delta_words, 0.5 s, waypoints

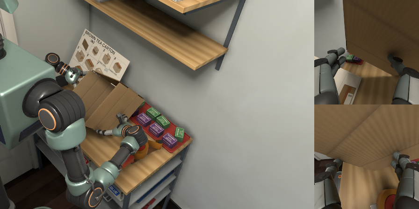R -56 1010 937, -51 52 69, 75 -12 65, 120, tips 0 -69 145, 12 69 146, -12 68 147. L -174 961 1131, 89 40 -20, -38 43 -82, 100, tips 0 59 145, 12 -58 146, -12 -58 146. Base. Camera 1178, 11 67 74, 99 -16 0

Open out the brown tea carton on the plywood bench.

R left 3 down 1 near 9 tipnear 8 tipleft 19 close 1t500500501i500499500m500501500 L right 4 down 3 near 5 tipnear 1 cw 1 tipright 1 open 1t500500500i500500500m500500500 B500500500
